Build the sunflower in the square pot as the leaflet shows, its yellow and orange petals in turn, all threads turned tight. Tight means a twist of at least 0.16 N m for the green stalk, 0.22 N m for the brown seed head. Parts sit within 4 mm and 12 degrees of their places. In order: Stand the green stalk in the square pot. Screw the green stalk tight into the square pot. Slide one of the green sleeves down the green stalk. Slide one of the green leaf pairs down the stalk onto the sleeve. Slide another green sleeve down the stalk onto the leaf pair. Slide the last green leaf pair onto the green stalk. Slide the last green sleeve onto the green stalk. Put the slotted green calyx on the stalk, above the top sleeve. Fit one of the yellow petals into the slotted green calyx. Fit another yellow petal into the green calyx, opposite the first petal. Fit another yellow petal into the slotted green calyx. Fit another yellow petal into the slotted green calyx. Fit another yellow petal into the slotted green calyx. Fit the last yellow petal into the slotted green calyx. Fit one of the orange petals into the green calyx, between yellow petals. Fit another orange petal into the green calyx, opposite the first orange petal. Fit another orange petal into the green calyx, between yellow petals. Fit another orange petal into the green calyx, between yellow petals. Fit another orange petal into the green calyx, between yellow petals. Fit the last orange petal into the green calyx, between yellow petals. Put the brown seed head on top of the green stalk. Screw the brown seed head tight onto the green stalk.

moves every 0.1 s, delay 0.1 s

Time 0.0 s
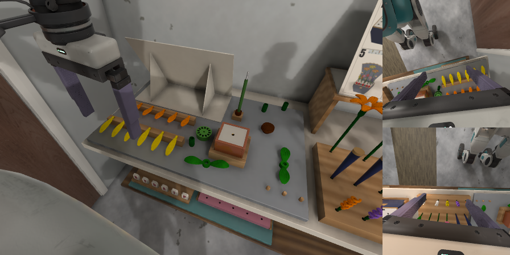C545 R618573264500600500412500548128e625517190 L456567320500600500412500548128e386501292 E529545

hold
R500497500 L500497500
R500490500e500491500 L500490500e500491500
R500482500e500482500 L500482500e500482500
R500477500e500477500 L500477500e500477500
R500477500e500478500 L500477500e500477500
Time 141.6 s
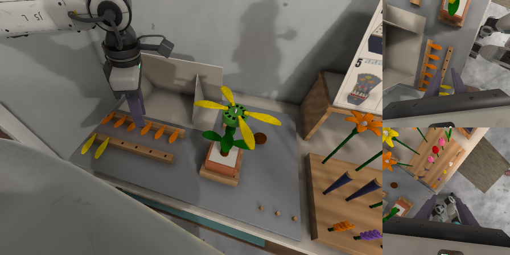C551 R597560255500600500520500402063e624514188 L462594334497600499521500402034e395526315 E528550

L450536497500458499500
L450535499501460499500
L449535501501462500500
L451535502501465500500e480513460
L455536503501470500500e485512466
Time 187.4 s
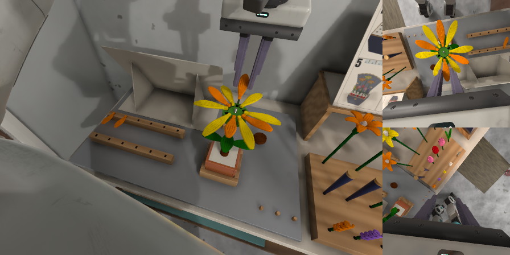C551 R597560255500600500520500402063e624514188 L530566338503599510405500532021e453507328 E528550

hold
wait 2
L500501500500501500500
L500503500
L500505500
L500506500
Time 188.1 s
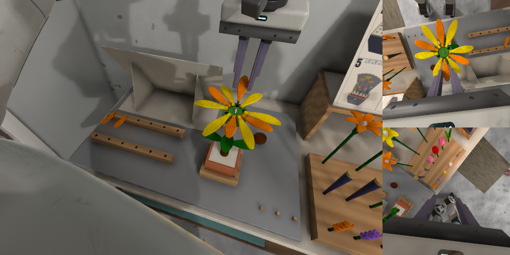C551 R597560255500600500520500402063e624514188 L530567338503599510406500533021e453508328 E528550

L500507500
L500508500
L500507500
L500505500
hold
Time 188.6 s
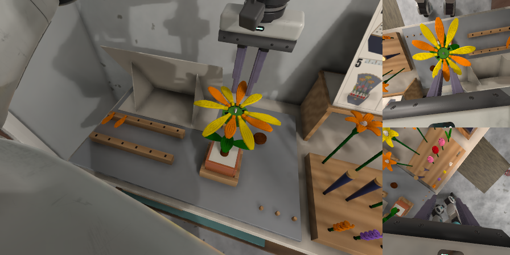C551 R597560255500600500520500402063e624514188 L530571338503599510406500533021e453510329 E528550

hold
hold
L500500500500500500510
hold
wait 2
L499494500
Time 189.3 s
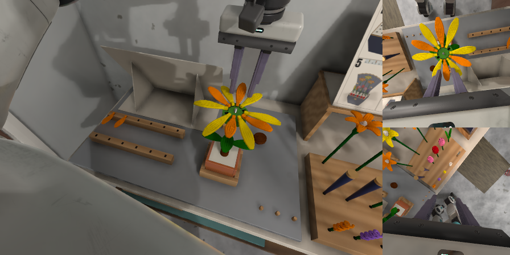C551 R597560255500600500520500402063e624514188 L530571338503599510406500533031e453510329 E528550

L497484501500498500500
L488480504500491500500
L474485508500480500500
L459494512499468500500e468493499
L448502515498459500500e459497498
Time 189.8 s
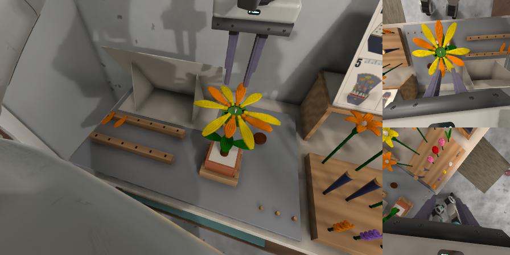C550 R597560255500600500520500402063e624514188 L526565339502599510403500523031e448507328 E528550

L442510516498454500500e454504498
L442517515498453500500e454509497
L443523513499453500503e455512495
L445527511499452500500e455515492
L446531511499452499500e457518490
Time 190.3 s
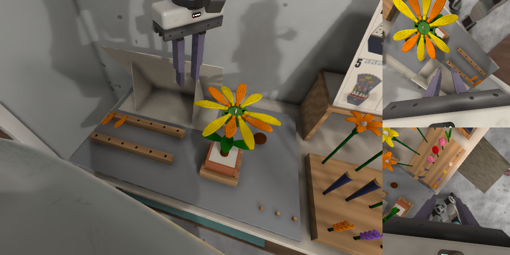C551 R597561255500600500520500402063e624514188 L494571348496600506421501439031e423510326 E528550

L447533511499453499500e459521488
L448535510499453499504e460521485
L449536510499453499500
L450537511500452499500
L451538511501452499500
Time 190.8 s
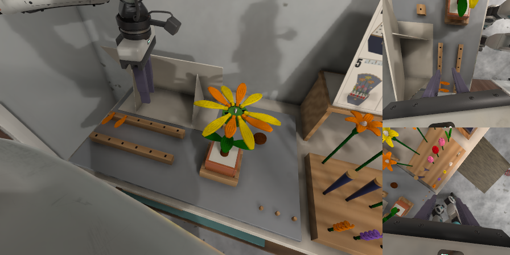C551 R597560255500600500520500402063e624514188 L465589353496600500499500400037e401521319 E528550

L453538512501453499500
L455538513501453499500
L458540515501454499500
L462544515502456499500
L471543513502465500500
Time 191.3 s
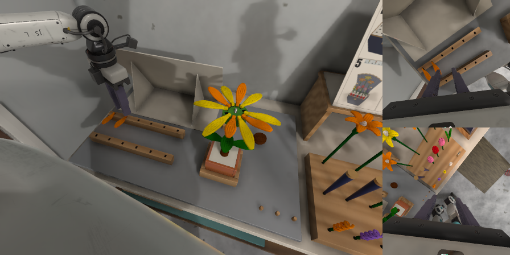C551 R597560255500600500520500402063e624514188 L440611360500600498578499437037e387532309 E528550

L483537508501479500500e503503501
L493528504501491500500
L499518502
L500511499
hold
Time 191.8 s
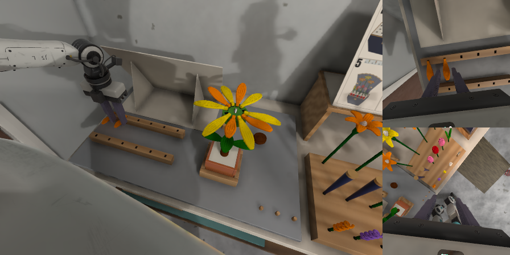C551 R597560255500600500520500402063e624514188 L431628364500600500595500469037e387534309 E528550

L500501500
hold
hold
L500500500500500500463
hold
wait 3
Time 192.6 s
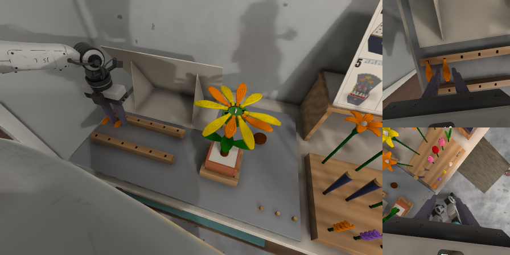C551 R597560255500600500520500402063e624514188 L431630364500600500595500469037e387534309 E528550

hold
hold
hold
L501490500
L503479498500501500500
L513469492500503500500
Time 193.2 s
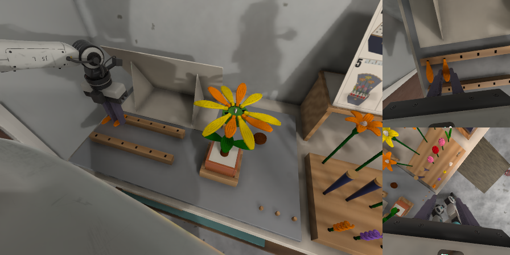C551 R597560255500600500520500402063e624514188 L431627364500600500595500469021e387534309 E528550

L525463486499506501500
L536460480498508501500
L542460476498510500500
L544461474498511500500e515483513
L545461474498511501500e519480516
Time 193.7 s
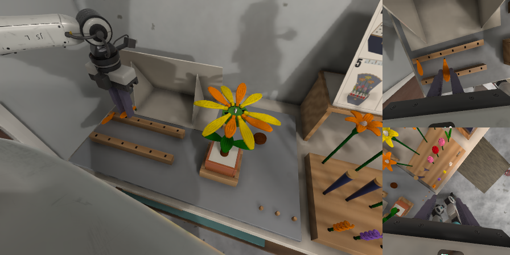C551 R597560255500600500520500402063e624514188 L448607354500600499590500456021e388531309 E528550

L546461475499511501500e524480518
L546462474498512500500
L545460475498513500500
L545459476498515501500
L544458477498517501500
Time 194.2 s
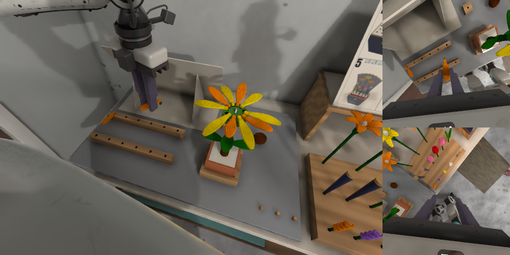C551 R597560255500600500520500402063e624513188 L470587342498600498579501439021e401519318 E528550

L544457479498520501500e541471511
L545459479498523501500e545470508
L546464477498525502500
L546473476498526502500
L543483476499525502500
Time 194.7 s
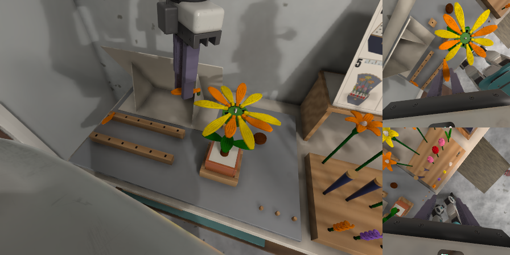C551 R597560255500600500520500402063e624513188 L498563328492600497544500410021e425504325 E528550

L532497482499519501500
L520510489500512500500
L509516496
L502515500500501500500
L500509500
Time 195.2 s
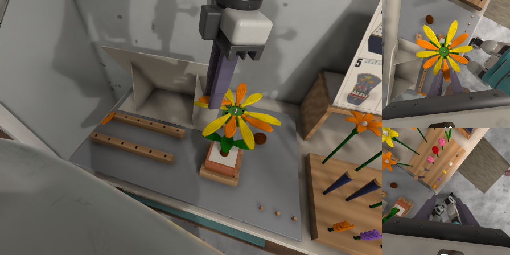C551 R597560255500600500520500402063e624514188 L510565321490599498520501402021e442502326 E528550

hold
hold
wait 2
L500501501
L500503500
L500505500
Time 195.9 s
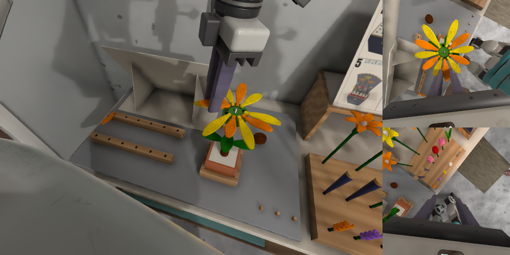C551 R597560255500600500520500402063e624514188 L510567321489599498520500402021e442503327 E528550

L500506500
L500507500
L500508500
L500507500
L500505500
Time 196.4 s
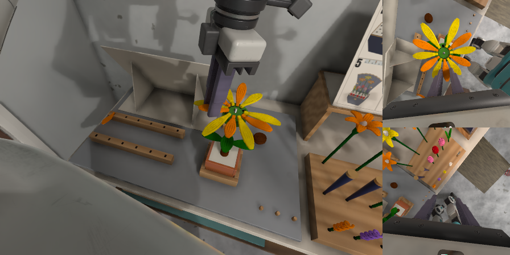C551 R597560255500600500520500402063e624514188 L510570321489599498520500402021e442505327 E528550

hold
hold
L500500500
hold
L500500500500499500510
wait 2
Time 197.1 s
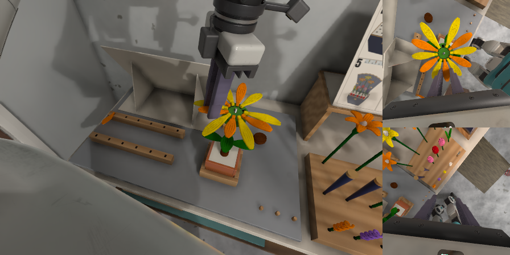C551 R597560255500600500520500402063e624514188 L510571321489599498521500402021e442505327 E528550

hold
L500498500
L499489501e498493497
L496481502e495490495
L485485508e484495497
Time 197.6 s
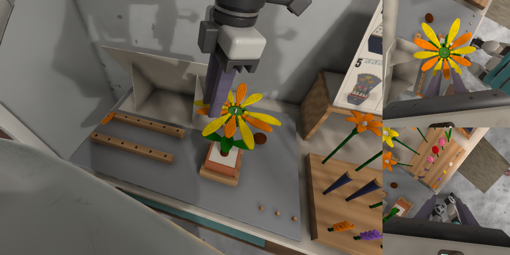C551 R597560255500600500520500402063e624514188 L510568322490599498521500402031e442504327 E528550

L472493515
L458504522500498500500
L450514527500495499500
L448522527500487499500
L449526526500478499503
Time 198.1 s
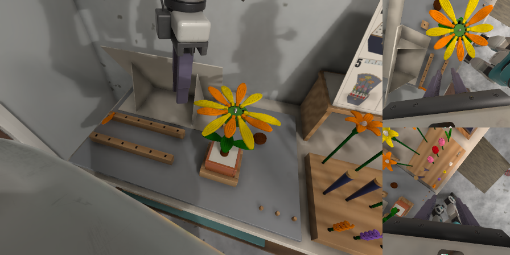C551 R597560255500600500520500402063e624514188 L490569332491600498527500404031e424507326 E528550

L452530525501469498500e452521485
L453533524503463497505
L454535523503462498500
L454535523503464498500
L453535524503471499500
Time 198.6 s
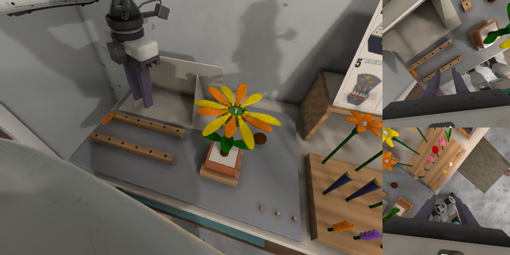C551 R597560255500600500520500402063e624514188 L466585344498600497574500433036e399521317 E528550

L453535524502478499500
L453534524502485500500
L452534524502490500500
L452534524501495500500
L453535524501498501500
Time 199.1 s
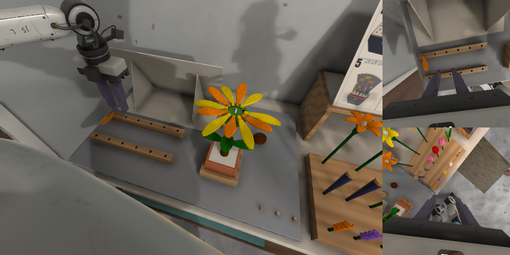C551 R597560255500600500520500402063e624514188 L437606358501600499594499467036e385532306 E528550

L457536522501499501500
L462536519
L475532513501500500500
L488527507
L497521503
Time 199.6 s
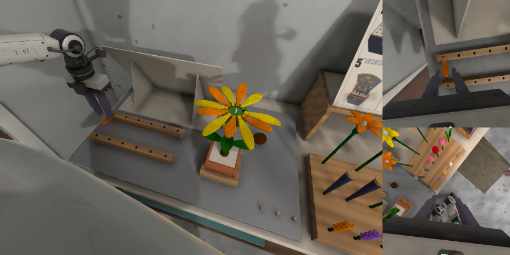C551 R597560255500600500520500402063e624514188 L418625368500600500595500469036e384535304 E528550

Re500500499 L501514501e504498504
L501507500
hold
hold
hold
L500500500500500500464
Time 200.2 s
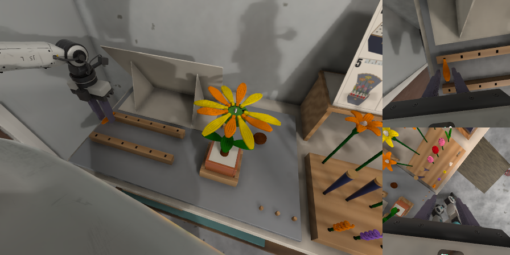C551 R597560255500600500520500402063e624513188 L418630368500600500595500469036e385535306 E528550

hold
hold
hold
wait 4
L501491500
L503481499500503500500
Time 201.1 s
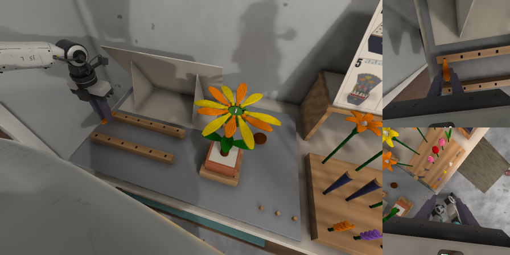C551 R597560255500600500520500402063e624513188 L418630368500600500595500469021e385535306 E528550

L514473494500513500500
L526470489499525500500
L537468485499536501500
L544468483498543501500
L546470482498546501500
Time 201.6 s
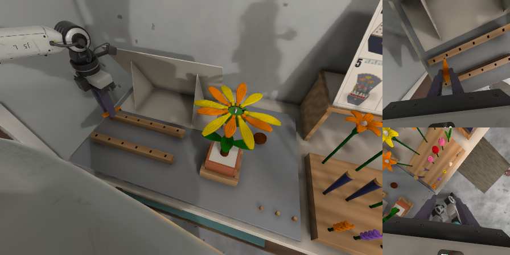C551 R597560255500600500520500402063e624513188 L428616364500600500578500438021e384533305 E528550

L547472481499547501500e515487515
L547473481499547501500e517485516
L546473481499546501500e520484517
L546472483499546501500
L546470484499546501500
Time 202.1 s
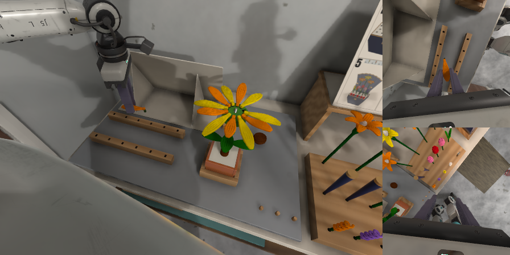C551 R597560255500600500520500402063e624513188 L451602355497600500510501401021e393527313 E528550

L545468484500546501500
L544466486500547500500
L544462488500547500500e530477512
L543460490500546500500
L542459492501545501500
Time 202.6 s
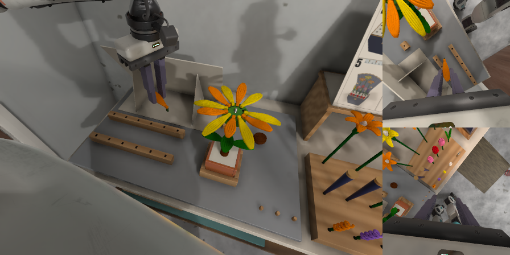C551 R597560255500600500520500402063e624513188 L478582346497600504423500436021e408516322 E528550

L541462492501544500500
L543468491501545500500
L545475488501546500500e536486505
L548482486501547499500e538489504
L549487484501547499500e537493503
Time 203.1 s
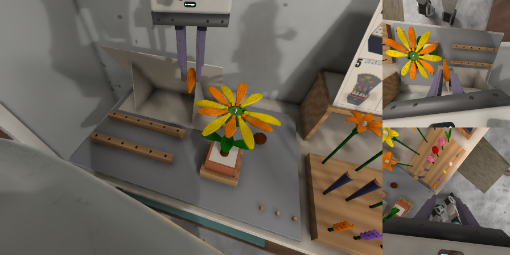C551 R597560255500600500520500402063e624513188 L502563341501600507401499516021e428507326 E528550

L549493482501547499500e539498503
L550497481501546498500e540501502
L549500482501544498500e539503500
L545504483501541498500
L533510487501532499500
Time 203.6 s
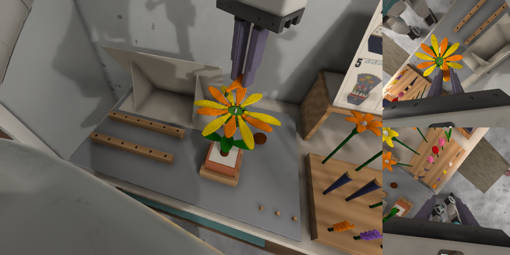C551 R597560255500600500520500402063e624513188 L529559331508600504449500586021e450506327 E528550

L521514491500520499500
L510515496500510499500
L503514499
L500509500
hold
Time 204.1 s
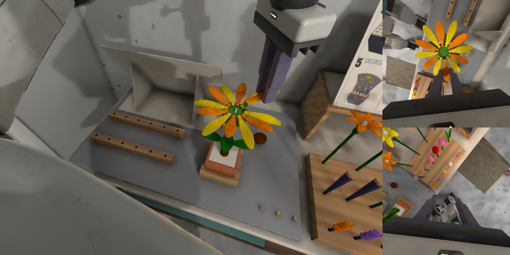C551 R597560255500600500520500402063e624513188 L539566327510600502481500598021e459510328 E528550

hold
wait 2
L500501500500501500500
L499503499500503500500
L499505499
L500506500
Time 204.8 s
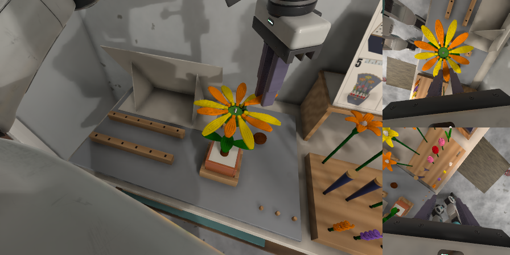C551 R597560255500600500520500402063e624513188 L539567326510599502484500599021e458511328 E528550

L500507500
L500508500500499500500
L500507501500498500500
L500505502500497500500
hold
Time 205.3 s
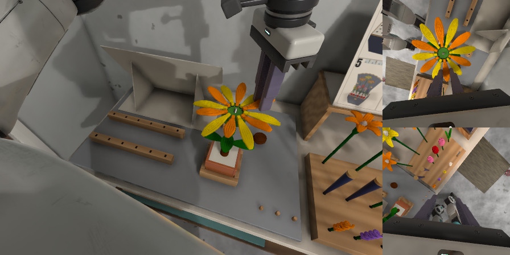C551 R597560255500600500520500402063e624513188 L539571327510600502482500598021e458513329 E528550

hold
L500500500
hold
E498500
E483500
E458499
E436498
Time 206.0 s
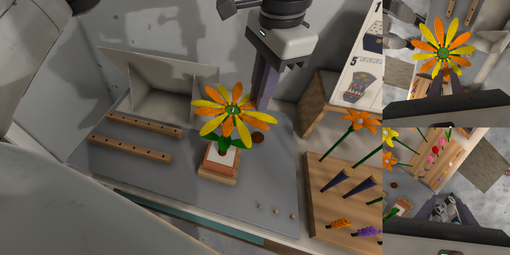C551 R596560258500600500524500403063e625513192 L536571328510599502477500597021e454513327 E526550

E433498
E451498
hold
hold
hold
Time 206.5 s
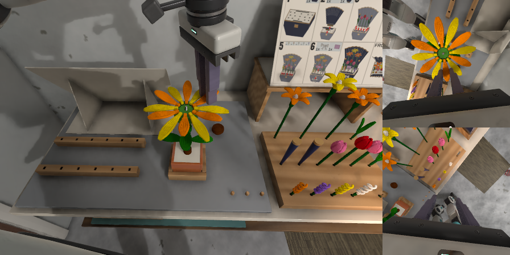C550 R586560283500600500549500413063e631514227 L509571334509600505452500588021e431513312 E511550

hold
hold
hold
L500500500500500500510
hold
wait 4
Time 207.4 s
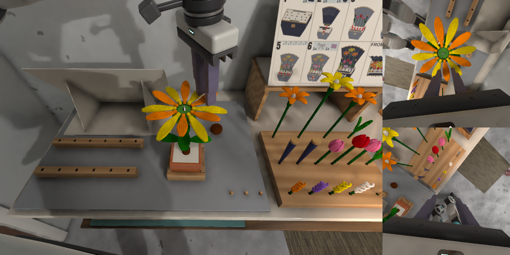C550 R585560283500600500549500413063e631514228 L508571334509599505452500587031e430513311 E511550

L500499500
L499490500500498500500
R499501501500499500500 L499481500500494500500
R493506508501494499500 L497481500500484500500
R486513518501487498500 L494486500499474500500
R477521530502479498500 L491491500499464501500e498485494
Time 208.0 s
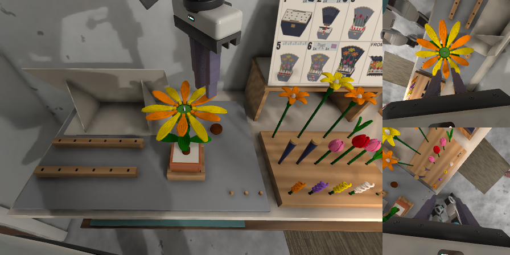C550 R584562285501600500552500415063e631513229 L507565334508599506441500581031e430510311 E511550

R471526539503472497500 L489495500499457501500
R468529543504469497500 L490496499499455501500
R466531545505467498500 L490497499499454500500
R466531546506466498500 L489498499499454500500
R465530547506466499500 L487499497498454500500e496490495
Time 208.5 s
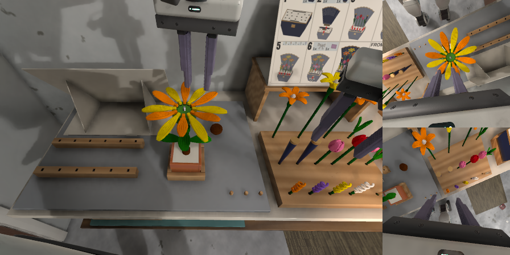C550 R569576305504600506587499451063e622510251 L502562334501600508401500516031e430504308 E511550

R465530547506465500500 L484500496498454500500e492490494
R465531546507465500500 L481499495499454499500e487491493
R465531546507466501500 L478499493499454499500
R464530546507467502500e476518528 L475499491499454499500
R465530546506470502500 L471500490499454499500
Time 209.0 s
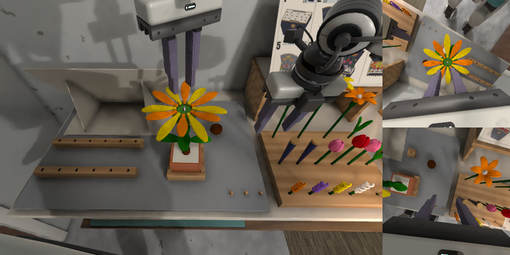C550 R550593329498599517599500514063e609518271 L493562332497600505424501435031e424499304 E511550

R466531545505474502500 L468500489499454499503
R465532545504480502500 L464500487499454499500e468494483
R467532544504485502500 L460499485499454499504e464494479
R471533539503489501500 L456499483499454499500
R476534533503493501500 L453500483500454499500
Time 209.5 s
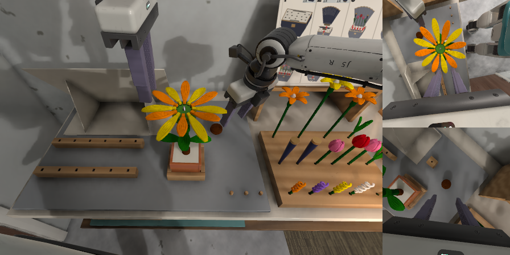C550 R531610353486597519583501555063e590531286 L474561325497600500501500400036e407496296 E511550

R484531521502496501500 L451500482500454500500
R494524510 L451499481500454500500e458510467
R500513504502500500500 L453498481500456500500e461513466
L457498482500460500503e466518468
L466499486500469500500e476517476
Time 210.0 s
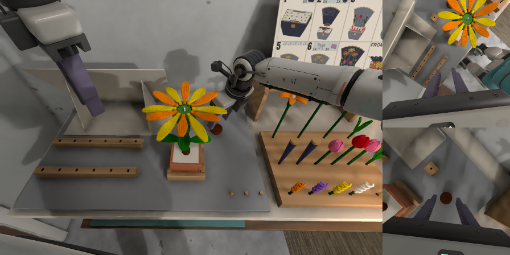C550 R523625363484597520579500561063e578541291 L449561315500600500576500436035e383502279 E511550

L477498491500479501500
L488498496500489501500
hold
hold
hold
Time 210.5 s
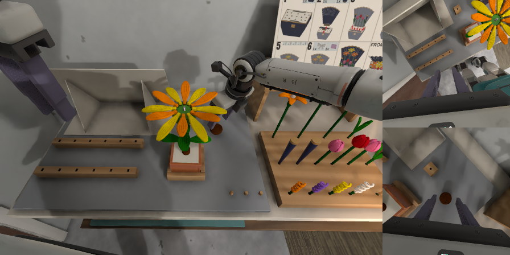C550 R524624363484597521579500561063e578541291 L438561310501600500594499466038e375508271 E511550

hold
hold
R500510500
R500519499
R499522499
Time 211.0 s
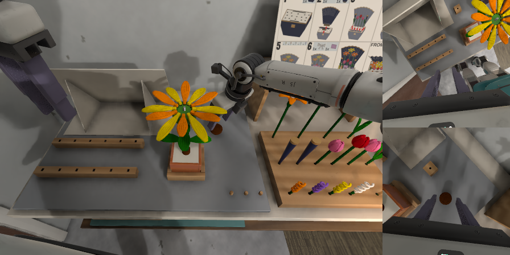C550 R524627363484597520579500561063e578542291 L438561310500600500594500465038e375507271 E511550

R500518500
R500515500
R500511500500500500460
R500506500500500500460
R500502500500500500460
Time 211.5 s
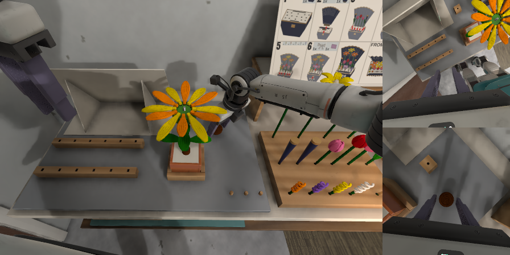C550 R524635362484597520579500561063e576547290 L438561310500600500594500465038e375507271 E511550

R500500500
hold
R500500500500500500460
R500500500500500500490
R500500500500500500490
R500500500500500500490
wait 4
R500486500500498500500
R500471501500496500500
